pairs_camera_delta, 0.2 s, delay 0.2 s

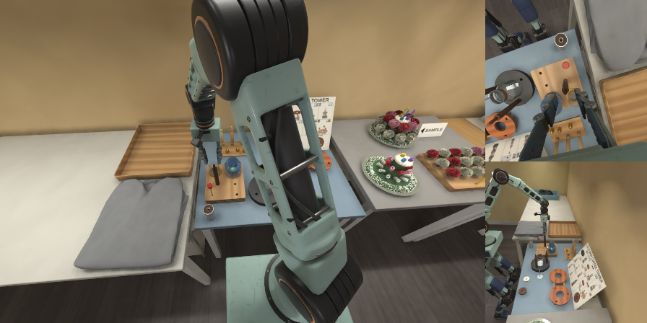R -124 -11 713, 0 65 76, -100 2 -2, 42. Base. Camera 762, 0 -65 -76

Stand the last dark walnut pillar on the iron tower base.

position x=+2 y=+27 z=+30 rotation rx=+0.0 ry=-0.3 rz=-0.4 | base forward=+0 left=+0 turn_left=+0.0
